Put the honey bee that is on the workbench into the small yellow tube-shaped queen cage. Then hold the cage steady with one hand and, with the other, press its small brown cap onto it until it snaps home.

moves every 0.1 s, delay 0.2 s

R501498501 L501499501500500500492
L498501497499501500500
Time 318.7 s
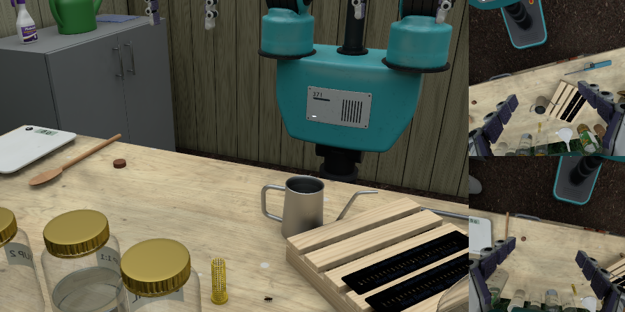C526 R473539493500600500590500457116e530447578 L568531452500600500590500457116e616446546

L493505491498503501483
L486512480496506502500
R500499501 L478520468494510503492
L471526458493513504500
L467529452492515505492
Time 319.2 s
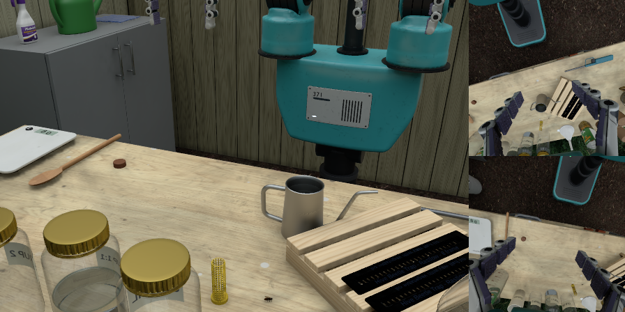C526 R473539493500600500590500457116e530447578 L566533448499600498588500453096e614446543

L465531449492515506500
L464531448491515506483
L464532448491516507500
L464532448491516507486
L464532448492516507500
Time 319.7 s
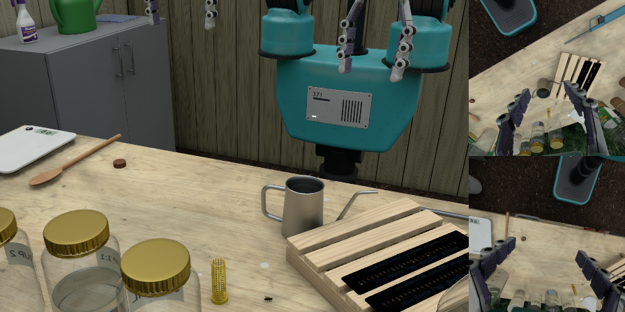C526 R473539493500600500590500457116e530447578 L553545431491599490579500438072e606451527

L464532448492516508483
L463532448492516508500
L464532448493516509486
L464532448493516509500
L464531448494515509492
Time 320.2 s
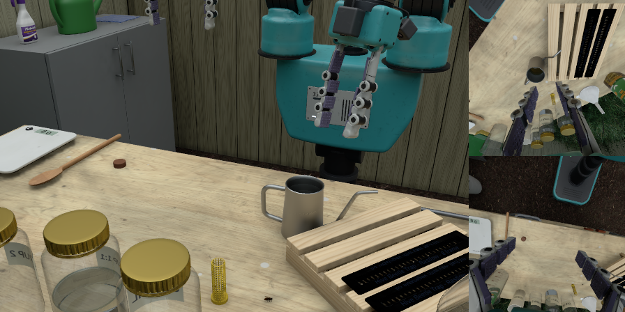C526 R473539493500600500590500457116e530447578 L537559410478596483562500422040e596461509

L465531449494515509500
L466531451494515509492
L469532455495514509500
L471532459495514509500
L475534465496513508500
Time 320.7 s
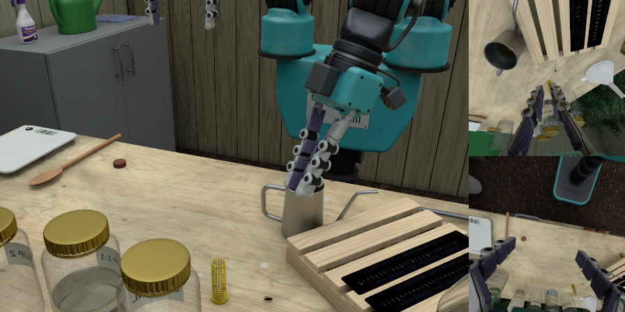C526 R473539493500600500590500457116e530447578 L520574387462591483542500409016e589480491

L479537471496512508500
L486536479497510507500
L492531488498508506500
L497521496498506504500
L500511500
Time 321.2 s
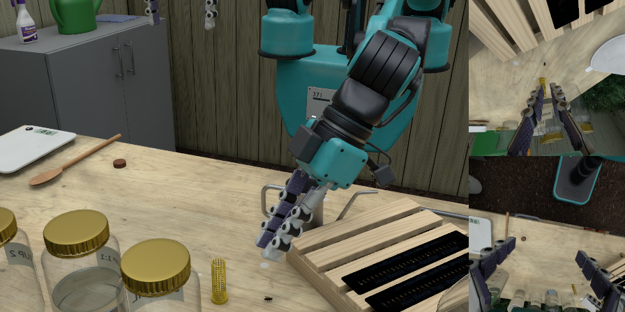C526 R473539493500600500590500457116e530447578 L510589375450586487526500403016e585504478

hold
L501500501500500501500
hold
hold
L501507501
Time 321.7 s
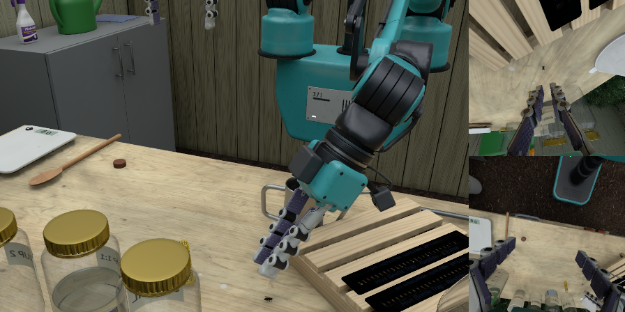C526 R473539493500600500590500457116e530447578 L510593374447584488522500402016e585510475

L501517501
L501526501
L501530501
L501527502
L501519502
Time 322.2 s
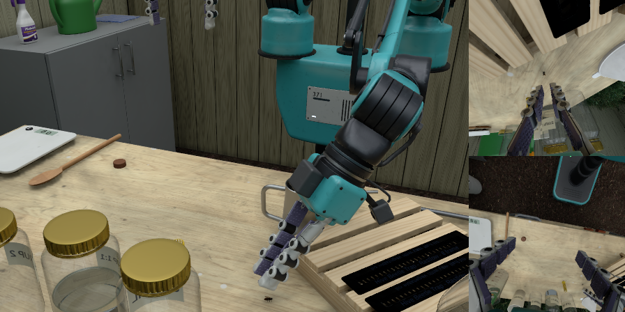C526 R473539493500600500590500457116e530447578 L510599374447584488522500403016e585512475

L501510502
L500504501
hold
hold
hold
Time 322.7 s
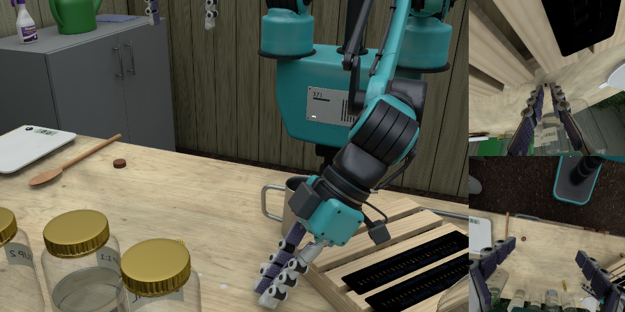C526 R473539493500600500590500457116e530447578 L510606374447584488522500403016e584517474

L500499501500500500492
L500499501500500500492
L500499501500500500492
L501498501500500500494
hold
L501498501
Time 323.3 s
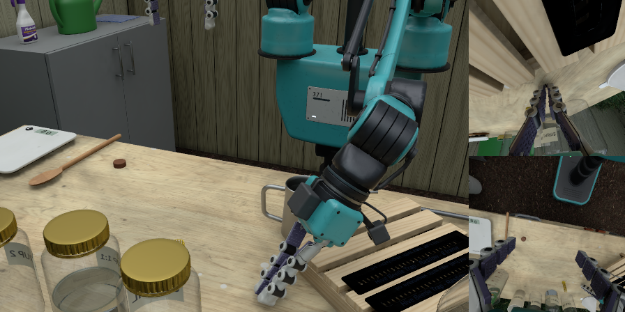C526 R473539493500600500590500457116e530447578 L510606374447584488522500403006e584518474

hold
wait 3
L501497501
L501496501
hold
hold
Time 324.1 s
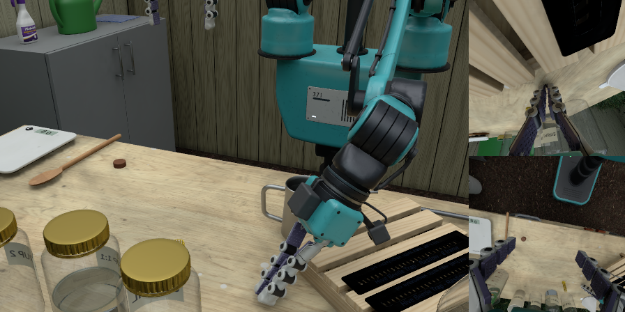C526 R473539493500600500590500457116e530447578 L510606374447584488522500403005e584518474

hold
R496506499500500500492 L501492501
R490515496500501500475 L501484501
R480528492 L500470501499498503500
R471540489500501500460 L498458501498495507500
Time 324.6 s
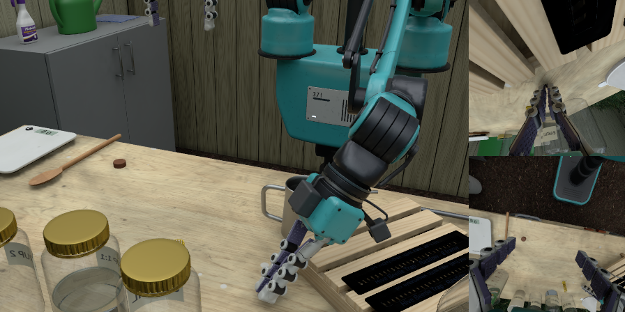C526 R472541493500600500590500457116e530447578 L510605374447584488522500403005e584517474

R465549487500501500460 L494447502497492511500
R461554486500502500460 L488443503495490514500
R460556485499502501500 L478453506495489515500
R459557485499502501460 L468469508495490514500
R459557485499502501460 L468486508495492512500
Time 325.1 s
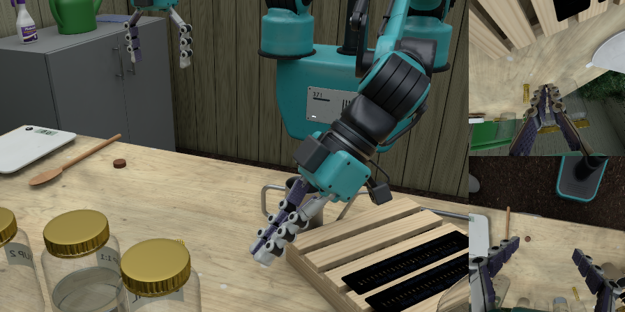C526 R461556488501600501590500456107e519452566 L509589374440578481530500404005e586503477

R460557485500502501476 L474497506496494509500
R461555485500502501500 L484501504
R465551486
R471541489500502500500
R479529492
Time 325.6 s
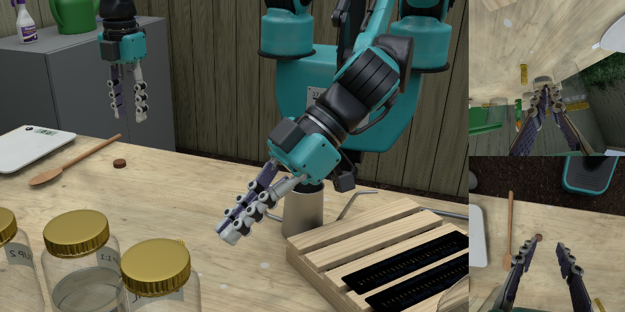C526 R443582482500600500588500453043e503465550 L497583377432566470540500408005e584496482

R488516496
hold
R499501500
hold
hold
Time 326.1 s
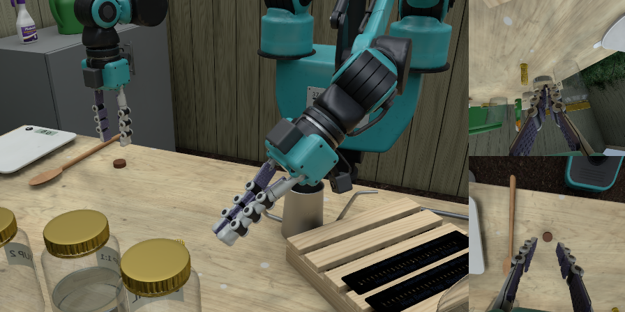C526 R435593479501600500587500452042e495474544 L497583377431566470540500408005e583496482

hold
hold
R502497501 L501498501
R502496501
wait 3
L494497505500499500500
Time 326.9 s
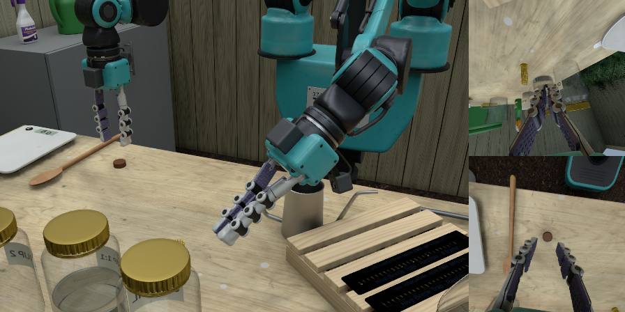C526 R435592479500600500587500452042e495474544 L497583377431566470540500408005e583497482

L484496510
L469496518500498500500
R501498501 L458498524500498500500
L458506524
L467515520500498500500
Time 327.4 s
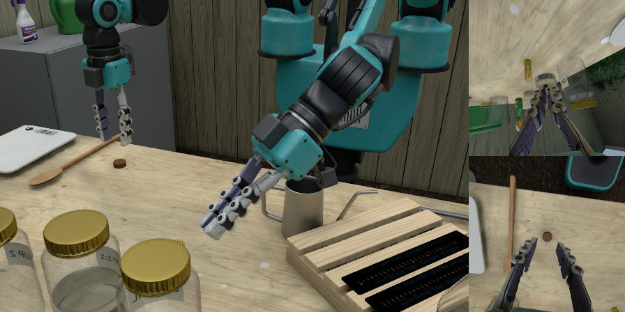C526 R436592479500600500587500452042e495474544 L491583381432566469541500409005e581496483

L481518512
L492516506
L498510502
hold
hold
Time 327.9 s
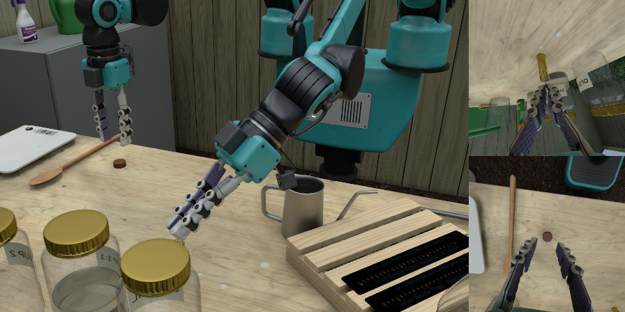C526 R435592479500600500588500452042e495474544 L480588387432566468543500410005e575498486

hold
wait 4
L503498500
hold
hold
hold
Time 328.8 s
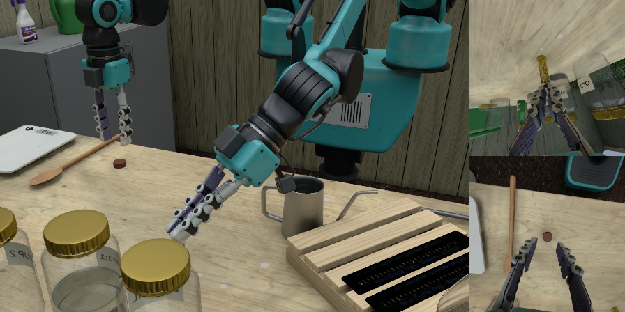C526 R435592479500600500587500452042e495474544 L480589387432566468543500410005e574500485

hold
L501498501500500501530
hold
hold
hold
hold
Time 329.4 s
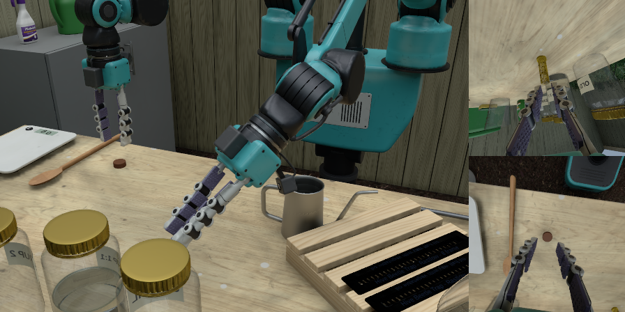C526 R435592479500600500588500452042e495474544 L480589387432566468543500410033e575500485

hold
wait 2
R502507500 L501507500
R502516500 L501516500
R502526500 L500528500499500500500
R502531500 L500534500
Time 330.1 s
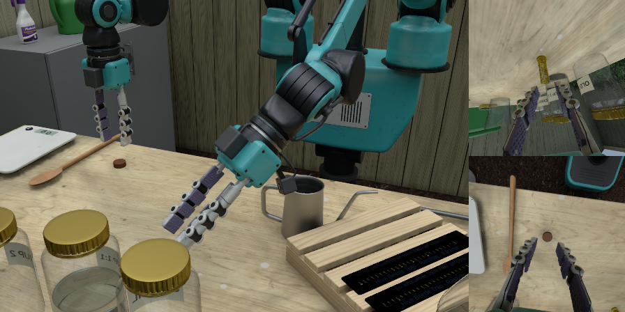C526 R436593479500600500587500452042e495474544 L480590387432566468543501410036e575500485

R502527501 L500531501
R502521501 L501523501
L501513501
R501504501
hold
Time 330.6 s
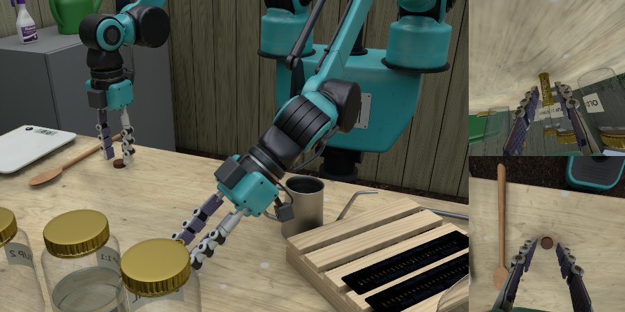C526 R436604479500600500588500452043e492480540 L480602387432565467543500410036e573508483

L502499501
hold
hold
R502498500500500501460 L501498501500500500479
R502498500500500501460
R502498500500500500460
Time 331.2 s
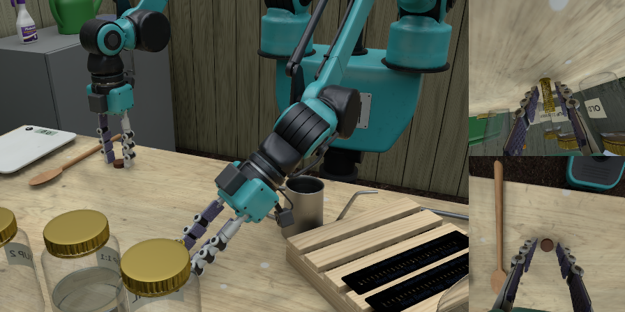C526 R436606479500600500587500452042e491481539 L480604387432566467543500410036e573509482

R501498501
R501498501500500500471
hold
hold
L501498500500500500494
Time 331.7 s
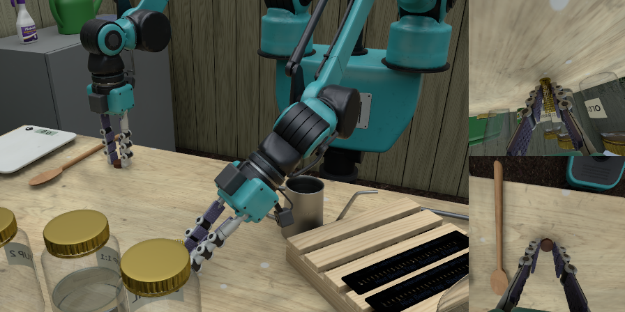C526 R436606479500600500587500452026e491481539 L480604387432566467543500410019e572509482

hold
hold
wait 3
R501491500 L502490501
R501483499 L501481501
R504469495 L497466503
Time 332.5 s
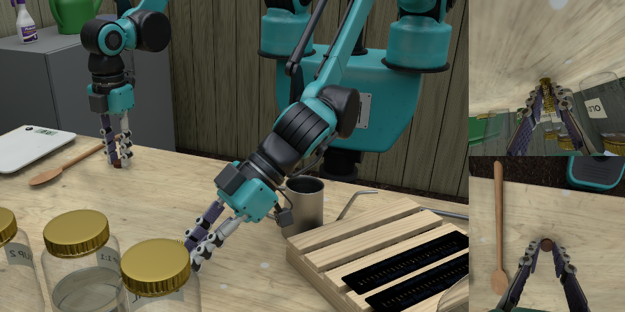C526 R436606479500600500588500452026e491481539 L480604387432566467543500410019e572509482

R508458489 L491455506
R514453477 L477455513
R520454466 L463462520
R525461455 L456476532
R529469448 L459488543
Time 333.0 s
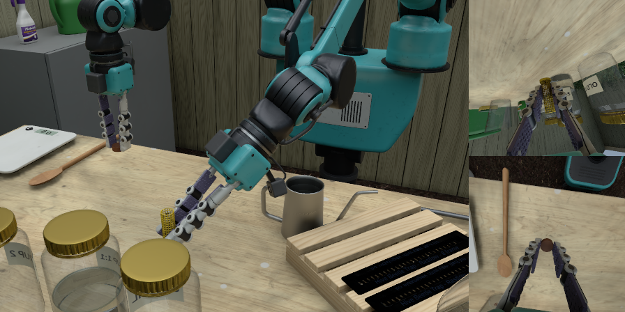C526 R437594476500600500587500451026e495476542 L477592389432566468543500410019e573501486

R531476444 L475495554
R533480443 L494502560
R533483442 L507515557
R534484441 L511529548501501500500
R533486441 L510539531
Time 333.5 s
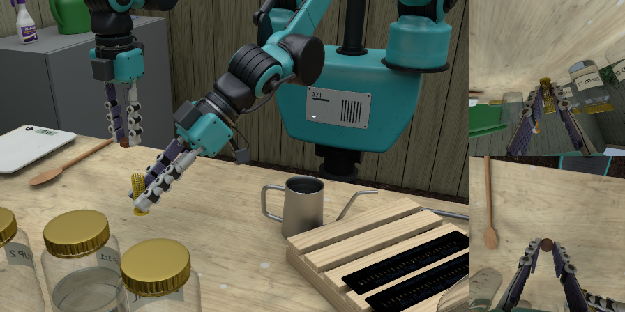C526 R449581453500600501588501452026e502477535 L464587408432565467544499410019e567493495

R533487441 L506541517
R531487444 L503534507
R529487449 L502523503
R524489460
R518492471 L502504501
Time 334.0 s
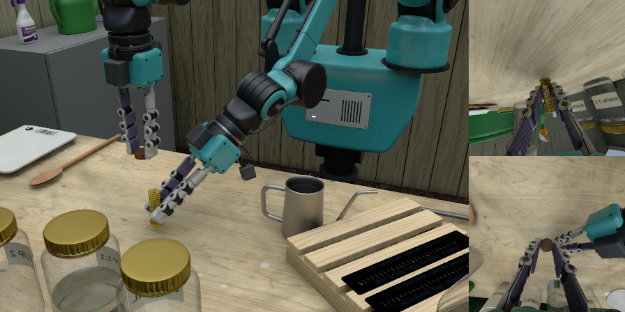C526 R459577431500600501588501452026e506488524 L467601418432566468543500410019e564495496

R511495484
hold
R502498498499500500500
hold
hold
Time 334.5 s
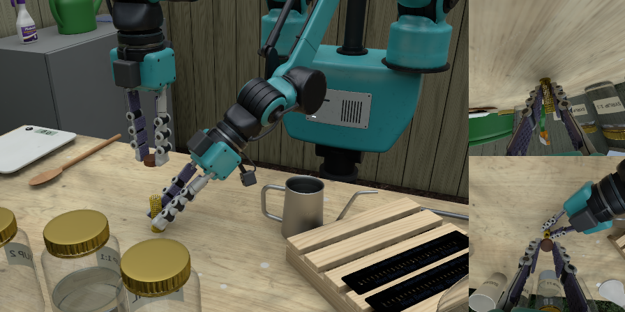C526 R466574419500600500588500452026e508498517 L467604419432566468543500410019e564497495

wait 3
L500499501
hold
hold
R500507501
R500517501
R500530501
R500537501
R501534501
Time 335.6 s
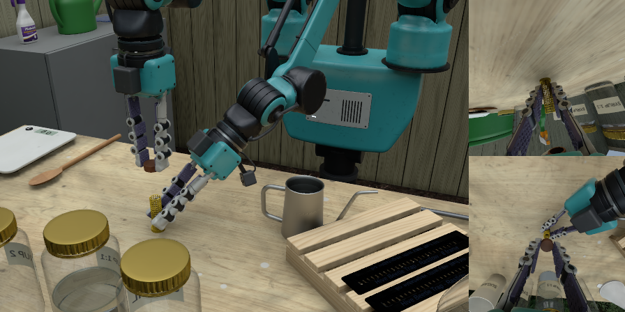C526 R466577418500600500588500452026e507499517 L467604419432566468543500410019e564497495

R501527501
R501518501
R501513501
R501508501
hold
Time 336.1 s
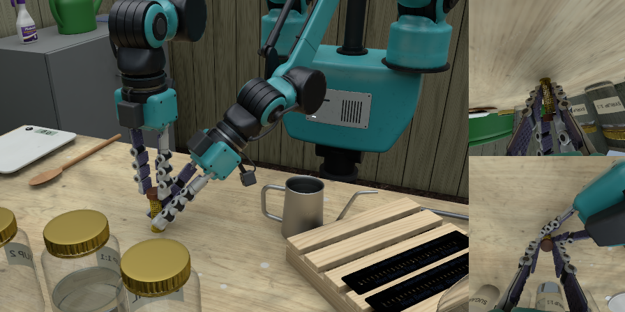C526 R465589418500600500587500452026e507503515 L467604419432566468543500410019e564497495

L500499500
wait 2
R501502501
R501503501
R501505501
R501505501
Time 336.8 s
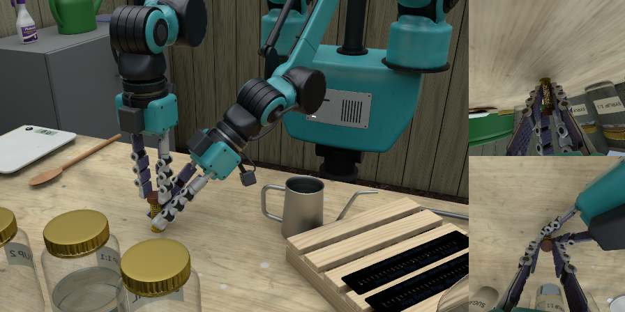C526 R465591418500600500588500452026e507504515 L467604419432566468543500410019e564497495

R501506501
R501507501
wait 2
R501504501
R501501501
R501499501
R501497501
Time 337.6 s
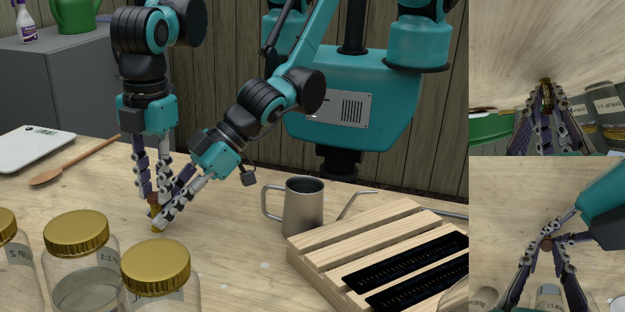C526 R465591418499600499588500452026e507504515 L467604419432566468543500410019e564498495

hold
hold
R501496502
hold
hold
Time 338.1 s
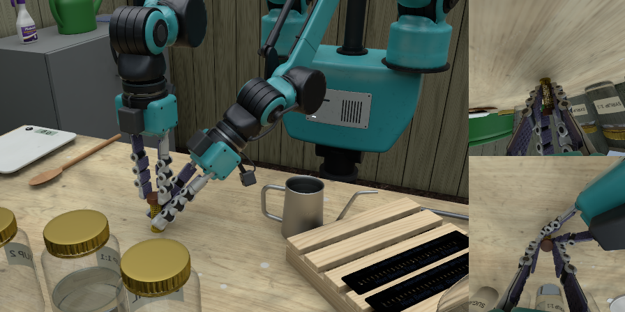C526 R465591418500600500588500452026e507504515 L467604419432566468543500410019e564497495

R501498502
R501500501500500500518 L501499500500500500518
hold
R501500501
hold
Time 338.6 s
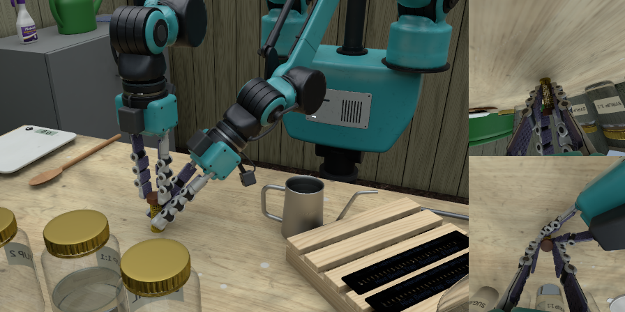C526 R465591418500600500588500452026e507504515 L467604419432566468543500410019e564497495

hold
hold
R502497501 L501497501
R501489501 L505494503
R500477502 L510489506
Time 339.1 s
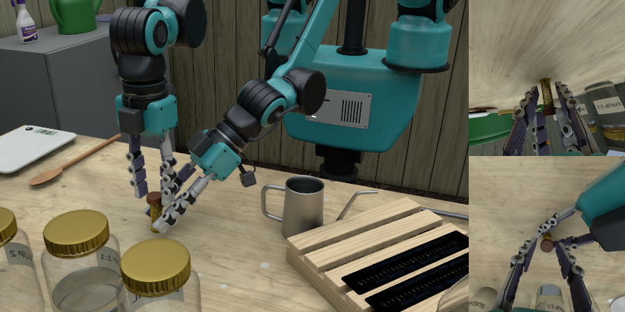C526 R465592418500600500587500451044e507504515 L467604419432566468543500410037e564497495

R494460507 L519480511
R487446512 L527472514
R478441520 L532468517
R472444524 L532468517
R473456523 L526473514
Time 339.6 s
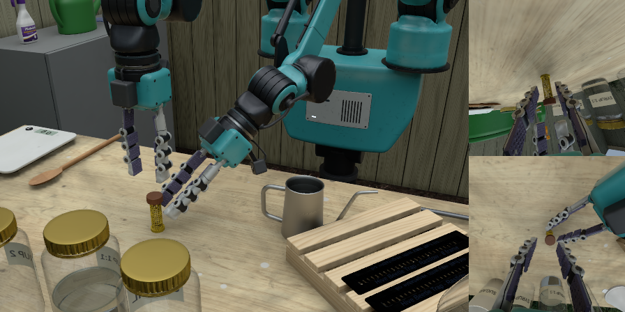C526 R463582420500600500588500452044e506499517 L472599421432566468543500410037e567491497

R478468519 L520480510
R487481512 L512488506
hold
hold
hold
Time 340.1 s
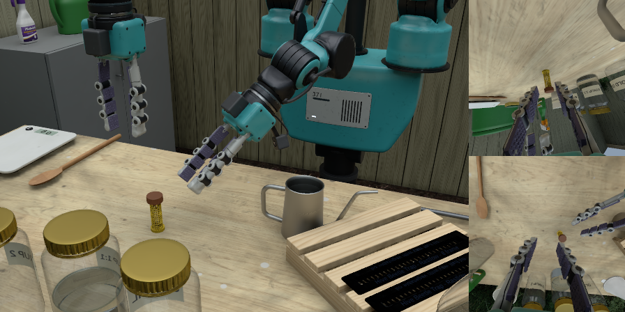C526 R454565428500600500588500452044e504490523 L482590426432566468543500410037e573480501

hold
hold
hold
hold
hold
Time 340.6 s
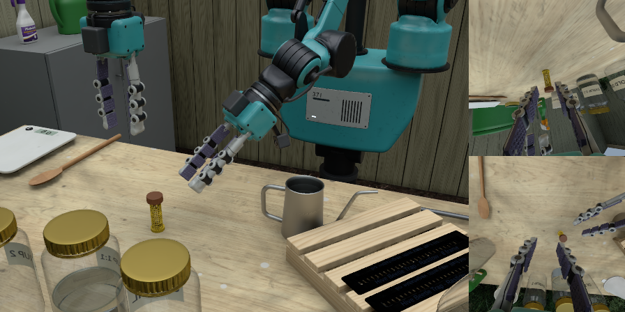C526 R453564429500600500588500452044e504490524 L482589426432566468543500410037e573479501

hold
hold
hold
hold
hold
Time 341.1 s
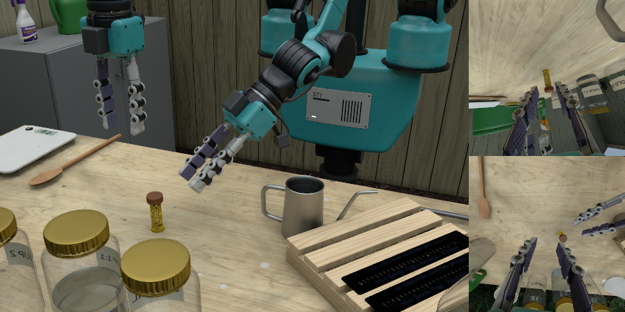C526 R453564429500600500588500452044e504490524 L482589426432566468543500410037e573479501

done
